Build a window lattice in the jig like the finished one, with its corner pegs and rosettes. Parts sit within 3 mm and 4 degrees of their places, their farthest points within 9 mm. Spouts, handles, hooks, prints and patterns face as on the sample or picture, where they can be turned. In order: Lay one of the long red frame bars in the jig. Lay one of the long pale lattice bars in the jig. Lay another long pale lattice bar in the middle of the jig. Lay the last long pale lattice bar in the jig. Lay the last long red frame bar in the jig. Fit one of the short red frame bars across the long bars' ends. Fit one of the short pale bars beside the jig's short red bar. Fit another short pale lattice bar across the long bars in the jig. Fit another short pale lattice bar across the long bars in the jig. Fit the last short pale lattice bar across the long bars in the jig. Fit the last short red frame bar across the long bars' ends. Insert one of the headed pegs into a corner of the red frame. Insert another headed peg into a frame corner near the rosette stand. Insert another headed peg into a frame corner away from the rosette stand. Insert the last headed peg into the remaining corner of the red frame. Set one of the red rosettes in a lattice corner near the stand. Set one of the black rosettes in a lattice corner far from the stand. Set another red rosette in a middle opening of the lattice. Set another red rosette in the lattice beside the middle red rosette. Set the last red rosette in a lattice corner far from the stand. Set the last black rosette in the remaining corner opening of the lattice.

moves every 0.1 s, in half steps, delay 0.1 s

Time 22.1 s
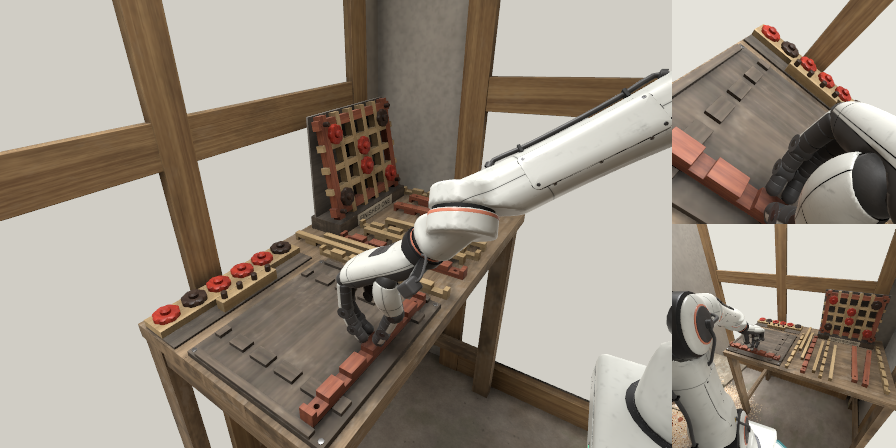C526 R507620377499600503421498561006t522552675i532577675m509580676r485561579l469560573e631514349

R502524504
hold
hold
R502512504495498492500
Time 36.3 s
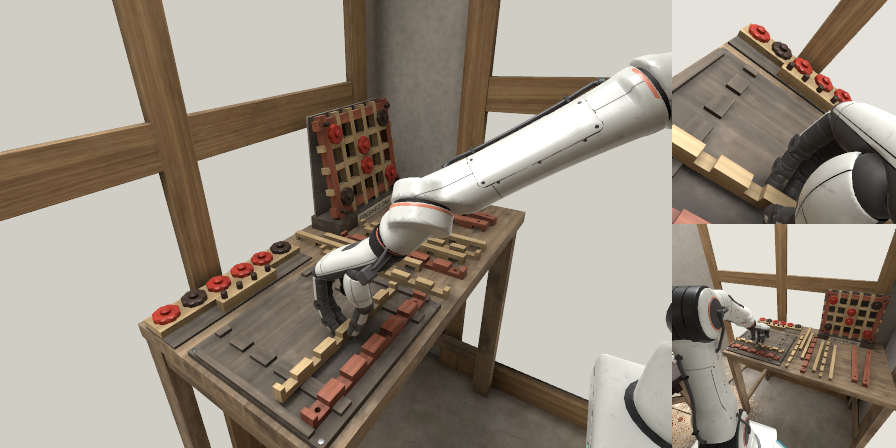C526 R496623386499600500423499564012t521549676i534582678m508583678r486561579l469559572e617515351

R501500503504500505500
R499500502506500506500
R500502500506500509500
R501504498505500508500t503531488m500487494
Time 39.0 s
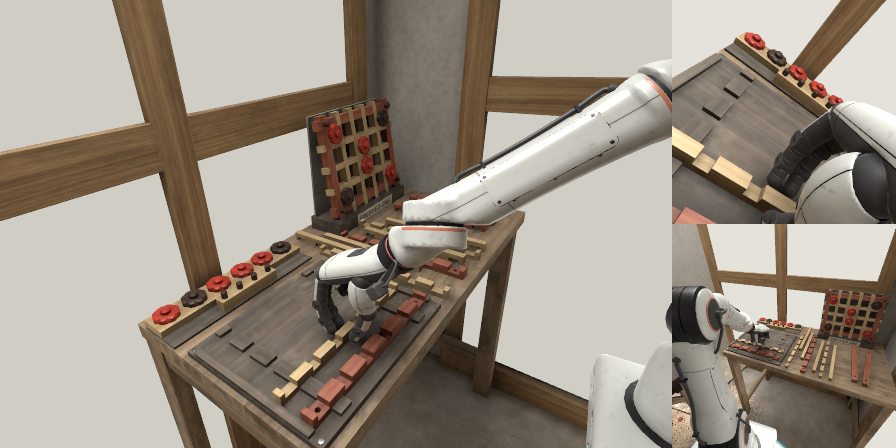C526 R496622386492600505423491563025t521543676i534589678m509590678r486557593l470555584e620514350

R505446510500492500500t500503499i499498499m500498499r500500501l500501501
R510452521500482500500t501512497i499494498m499494498r500500498l500501498
R515472529499476497500t500502500i500499500m500499500r500499500l501500500
R516490531499472497500t501507498i500496499m500496499r500500498l501500498
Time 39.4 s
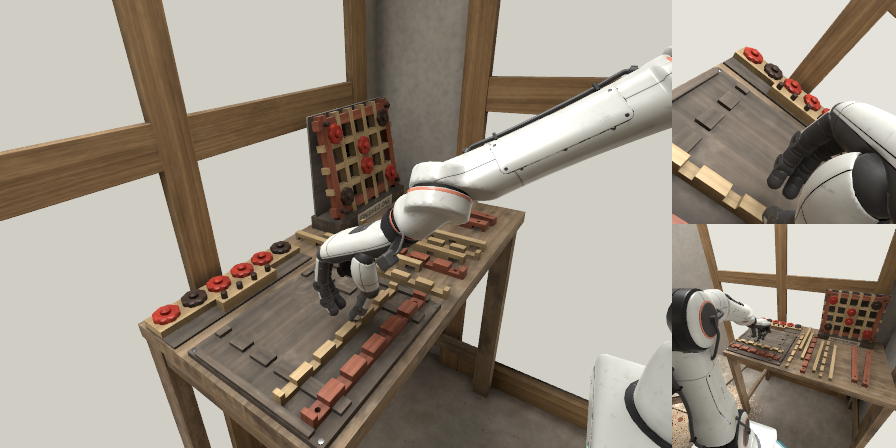C526 R498614390493600504416492554012t522551675i533585677m509585677r486557592l470556583e626514350

R513498532498472499500t501512496i499494498m500494497r500500496l501501496
R513498532500476500500t500496502i500501501m500501501r500500501l500500501
R514498530500476500500t499492503m500504502
R513500527498476499500i501505502r500500503l500500503
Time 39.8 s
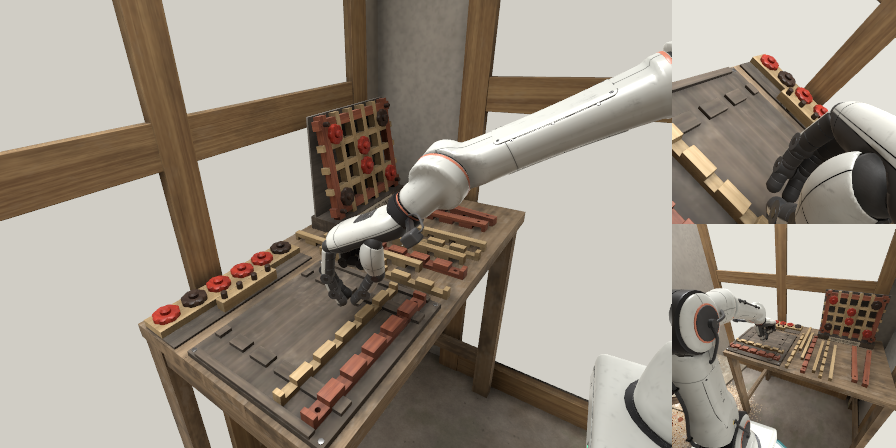C526 R501614398493600503407493535016t521548676i533585678m509586678r486557593l470555584e626514350

R513498527500476500500r500500501l500500501
R514498530500474500500
R514498533500472500500
R517498537501470498500
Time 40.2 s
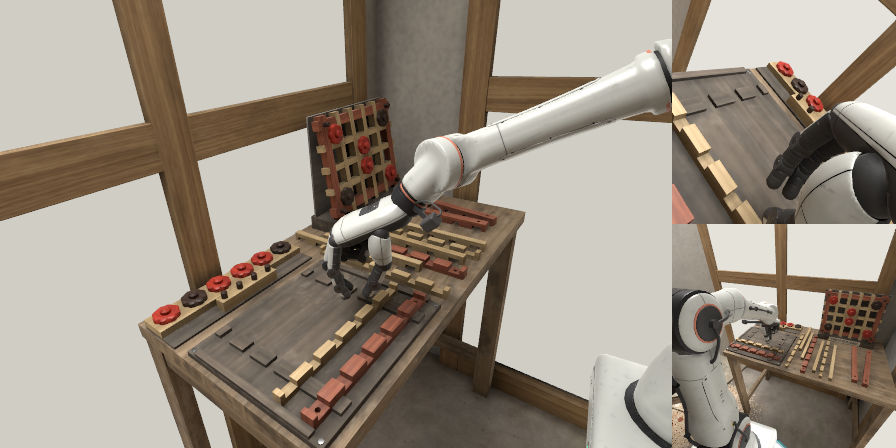C526 R504614405493600502401493516019t521547677i534586678m509587678r486557593l470555584e624514352

R517498540501466498500
R518498542498464499500
R519500545498464499500
R520500546501464498500
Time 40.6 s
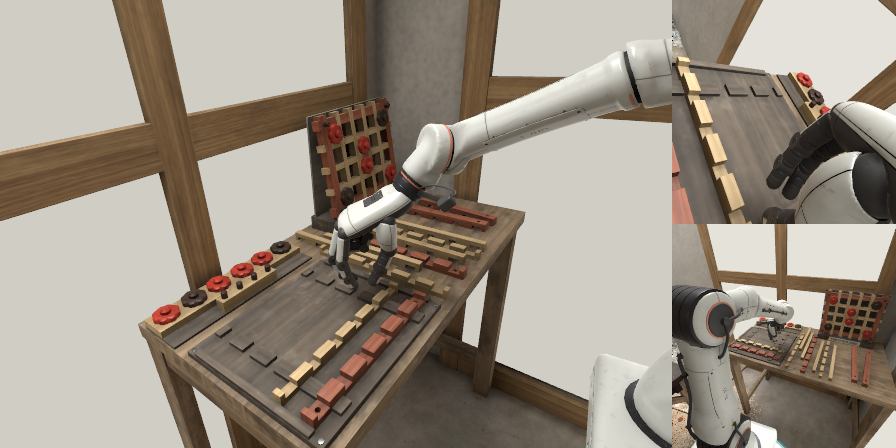C526 R508614413494600501400494492019t521547677i534586678m509587678r486557593l470555584e619515359

R519498545501464498500
R519498545499464497500
R521500545499464497500
R521500545499464497500
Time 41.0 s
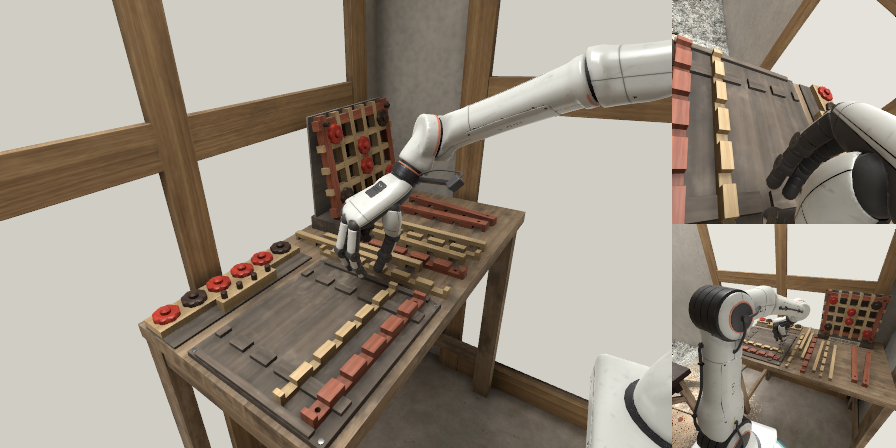C526 R512614422495600500406495465019t521547677i534586678m509587678r486557593l470555584e612518368

R521500545501464498500
R519500545502464497500
R519500545500464496500
R520502543500464496500
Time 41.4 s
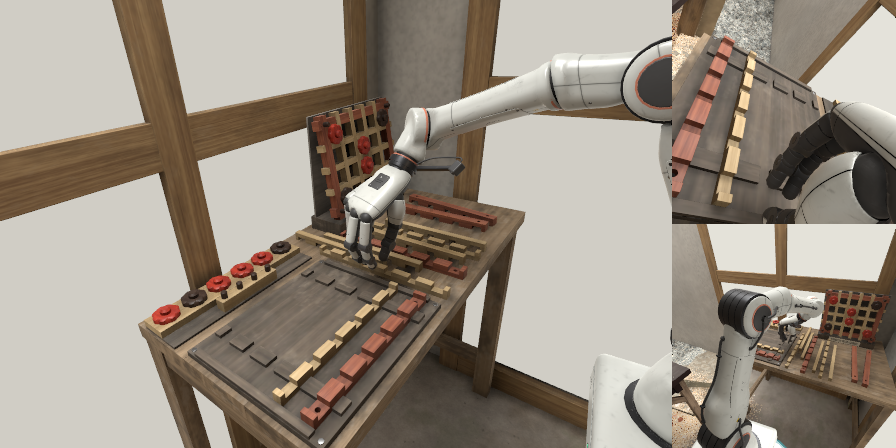C526 R516614432496600499420496441019t521547677i534586678m509587678r486557593l470555584e605523380

R521504542500464496500
R517508540500466496500
R514516533500474496500
R509528520500484496500
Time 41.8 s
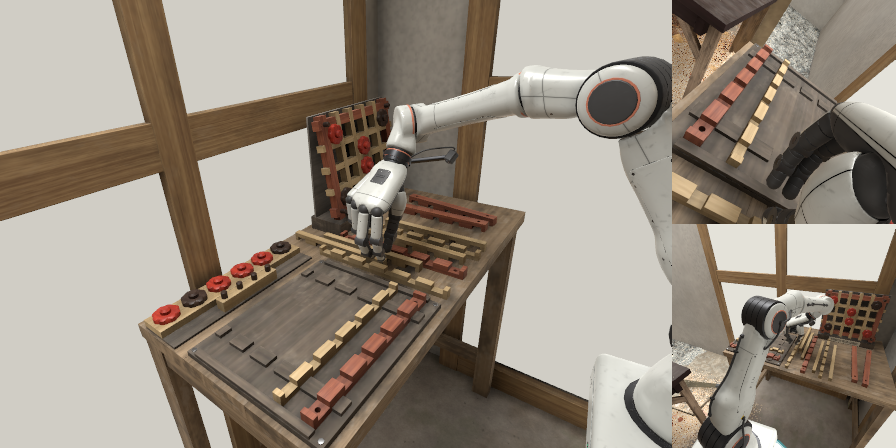C526 R520616441498600499437498423019t521547677i534586678m509587678r486557593l470555584e599530390

R506532509501492498500
R503520499
R503504499
R501498498
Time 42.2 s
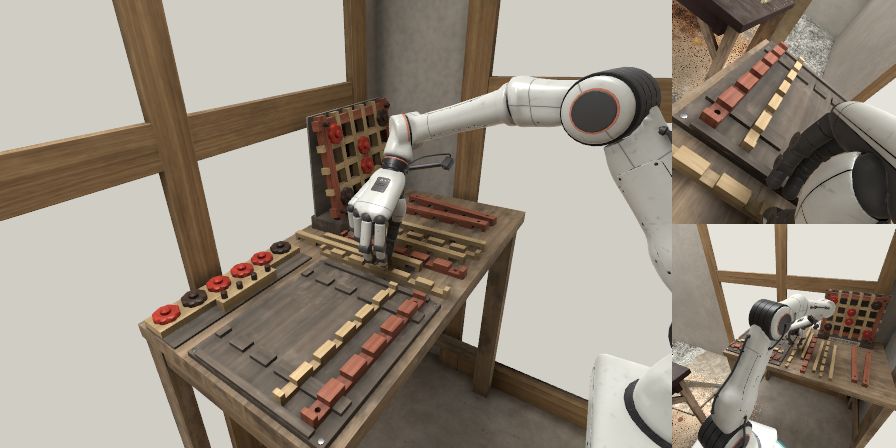C526 R520620442499600499439498420019t521547677i534586678m509587678r486557593l470555584e598532392

hold
R501504498501500498500
R502516501502502497500
R502526504502504497500
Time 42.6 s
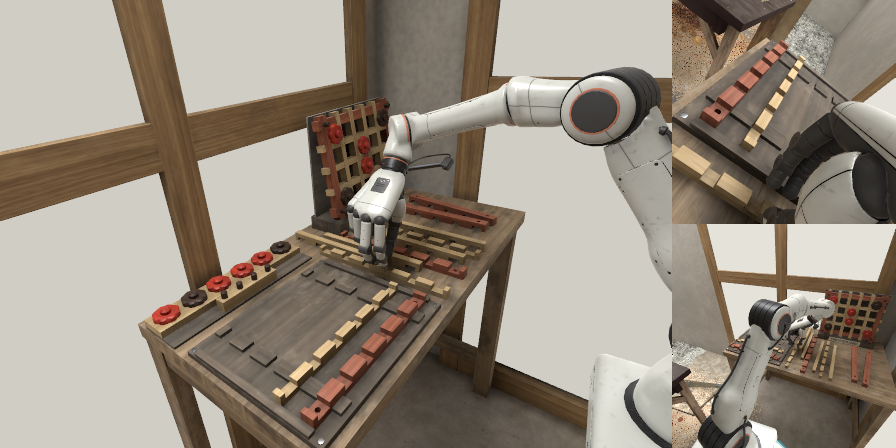C526 R521622442500600500439500421019t521547677i534586678m509587678r486557593l470555584e597532392

R505522508
R507514507t500498500i500503500m500502500
R505510503502500501500
R502512501t500498500i500502500m500502500
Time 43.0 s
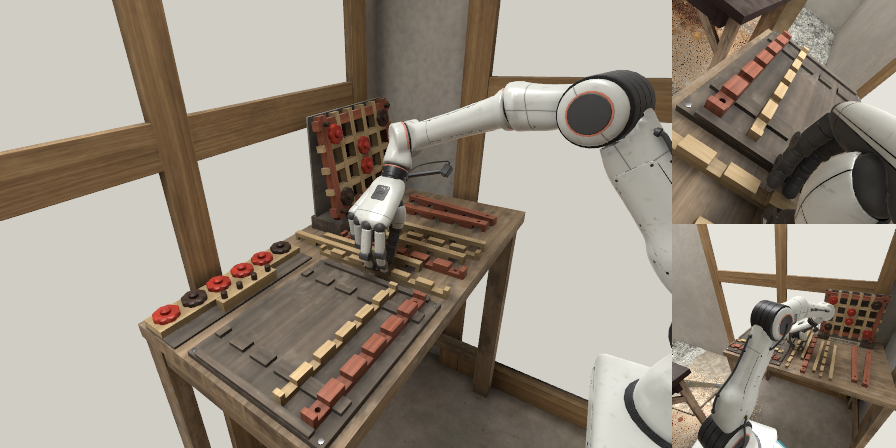C526 R521626444501600500438501422022t521545677i534588678m509588678r486557593l470555584e597533393

R496512502
R494510506
R489506510
R486502510
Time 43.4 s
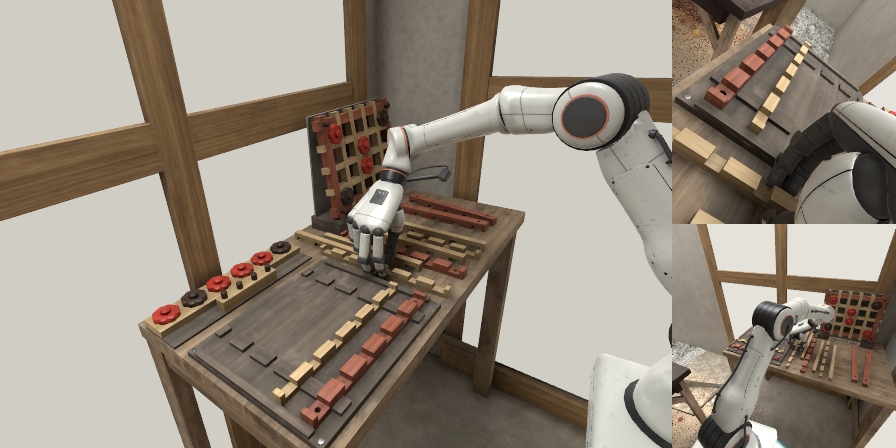C526 R520628445501600500438501422023t521544677i534589678m509589678r486557593l470555584e596535395

hold
hold
Rt500502500i500499500m500499500
Rt500506500i500495500m500496500
Rm500496500
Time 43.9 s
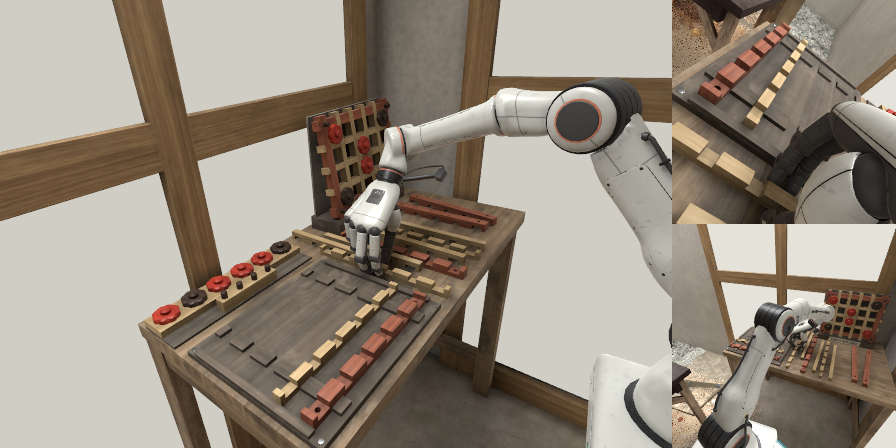C526 R519629446500600500438500422022t521545677i534588678m509588678r486557593l470555584e595536396

Rt500505500i500495500m500495500
Rt500502500i500499500m500499500
Rt501515495i499493497m499494497r500501498l500500498
Rt503527490i498488496m499489495r500500496l501501496
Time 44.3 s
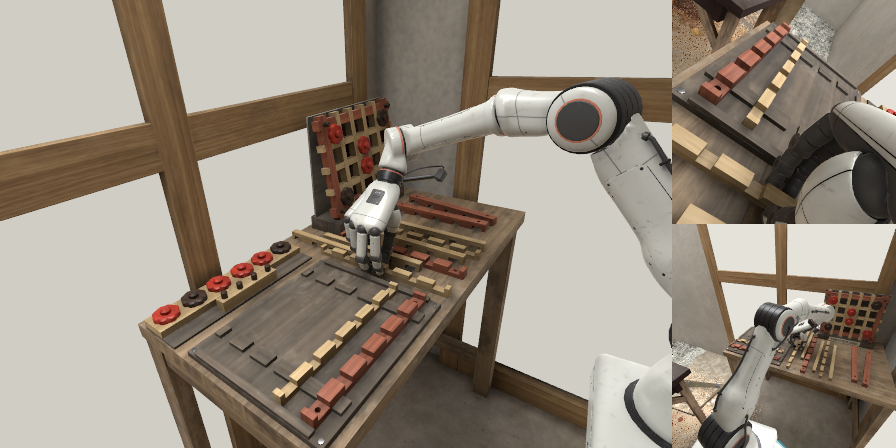C526 R519629446501600500438501422013t521550677i534584678m509585678r486557592l470556583e595536396

Rt504533486i497485494m499486493r500500496
Rr500500496l501501496
Rt503531488i497483494m499484493r500500496l501501497
Rr500500496l501501497
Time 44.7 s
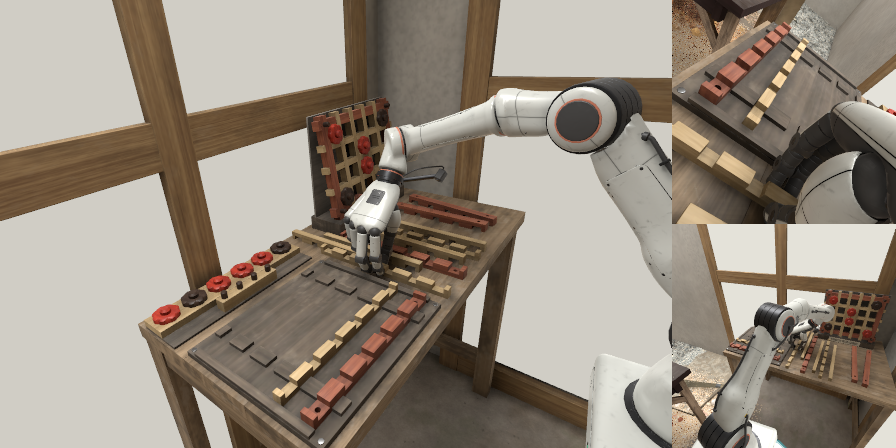C526 R519629446501600500438501422012t522552676i534585678m509585677r486557588l470557579e595536396

Rr499501496l500501497
Rr499501496l500501497
R501482498
R501460498r500501496l500501497
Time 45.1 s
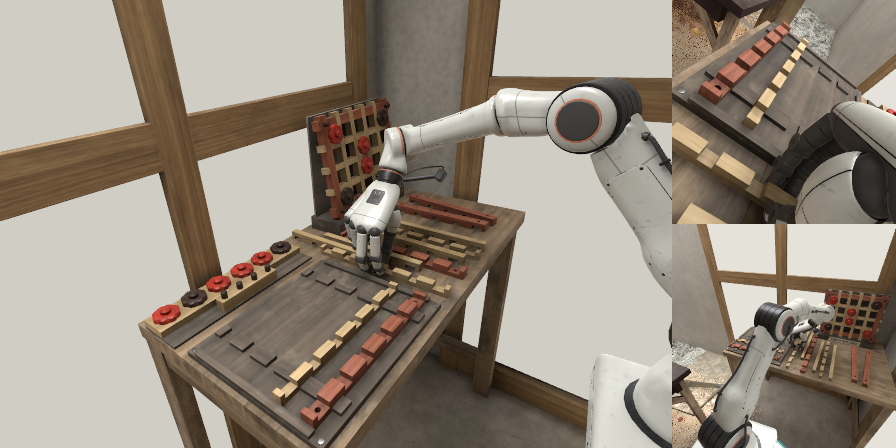C526 R519626446501600500438501422012t521551676i534584678m509585677r486558583l470558575e595536395

R498440496500504500500
R495432492501508498500
R490446479501516498500r500502499l500501499
R481470467498528499500
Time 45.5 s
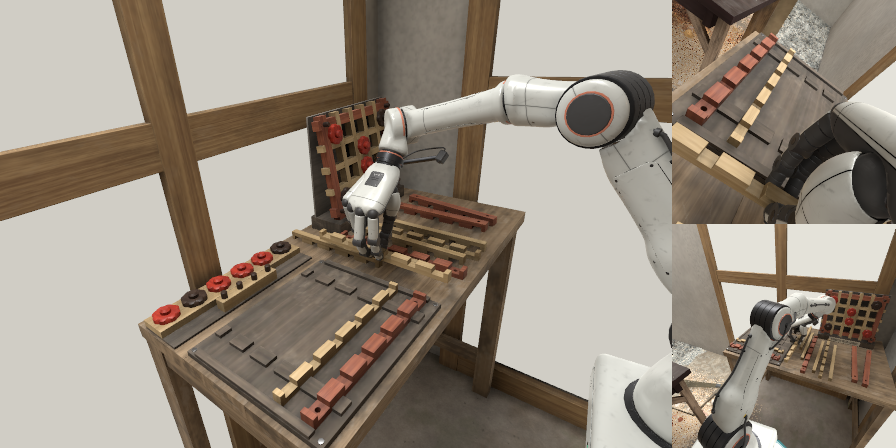C526 R517615443502600501431501428012t521551676i534584678m509585677r486559580l469560573e597532391

R475490458498534499500
R473496457501536498500r499502499
R473498457501536498500
R475498458500536500500
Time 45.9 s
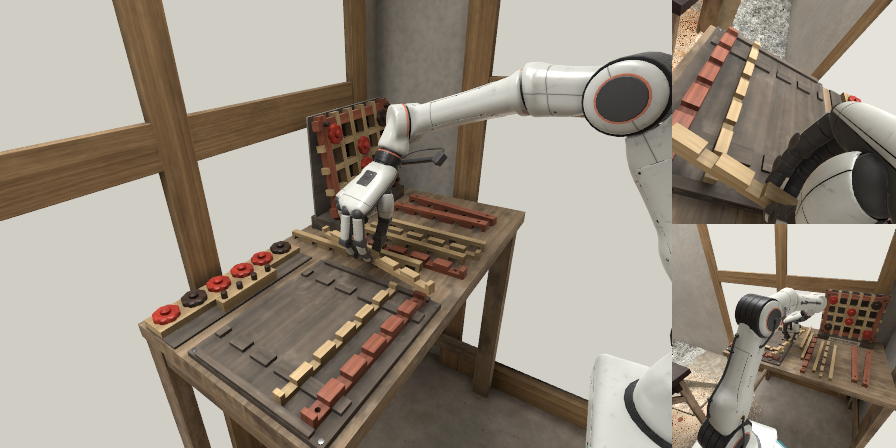C526 R511614435504600499415503447012t521551676i534584678m509585677r486561579l469560572e601526382

R473498457500538500500
R473496457500538500500
R473498457500536500500
R475498458501536498500
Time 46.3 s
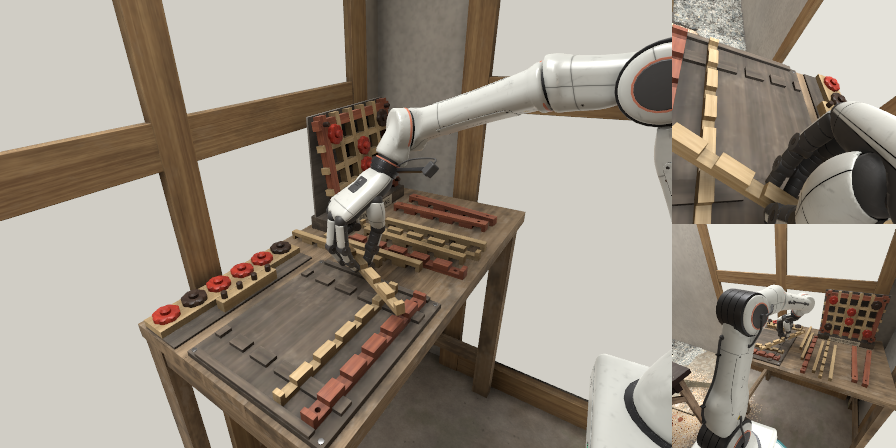C526 R505614426505600497404504473012t521551676i534584678m509585677r485561579l469560572e605521373

R475498458501538498500
R475498458502536501500
R475498458502536501500
R475498458501536498500
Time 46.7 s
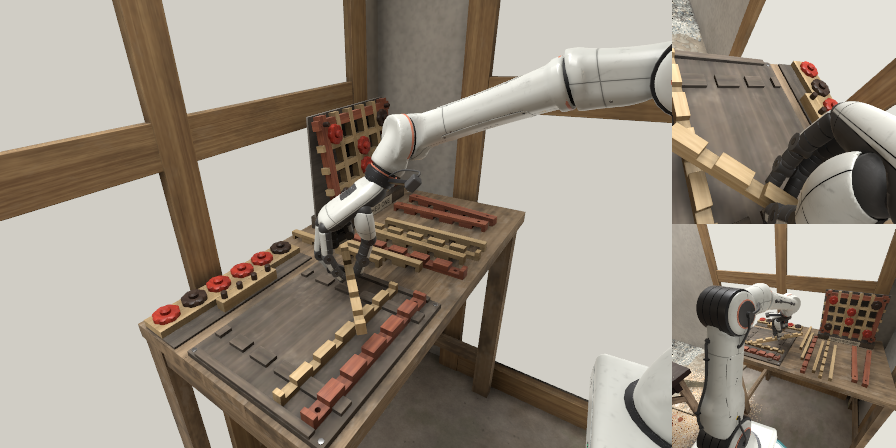C526 R498614416505600496400505501012t521551676i534584678m509584677r485561579l469560572e608518365

R473498457501536498500
R475498458501536498500
R475496458501538498500
R474498459501538498500
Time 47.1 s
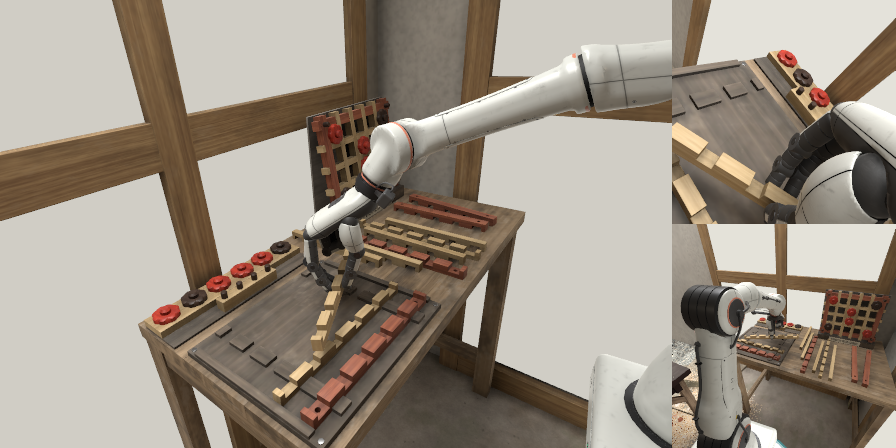C526 R492614407506600494404507529012t521551676i534584678m509585677r485561579l469560572e609517360

R474498459501536498500
R474498459501536498500
R477506462501534498500
R481520467501530498500
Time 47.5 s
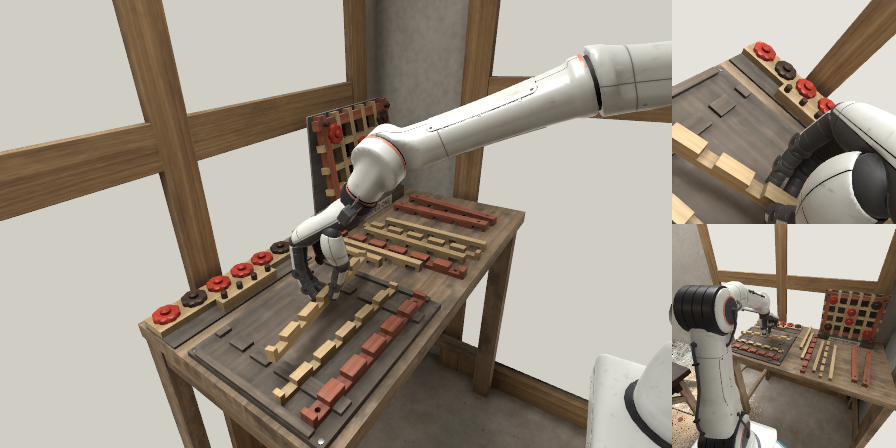C526 R485615397505600493417508556012t521551676i534584678m509584677r485561579l469560572e607517357

R488532478500520500500
R495536490
R501526498500502500500
hold
